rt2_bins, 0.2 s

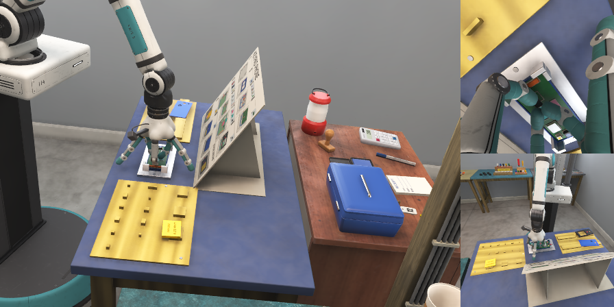R 527 -25 21, 3 -1 -100, -29 96 -2, 11, tips 0 -13 132, 104 -34 137, 8 11 132, -8 12 132, -103 -33 137. Base. Camera 1024 -1135 786, -21 84 -51, 94 31 12

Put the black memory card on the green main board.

0 127 127 124 126 125 126 241 128 128 128 128 128 128 128 128 128 128 128 128 128 128 128 128 128 128
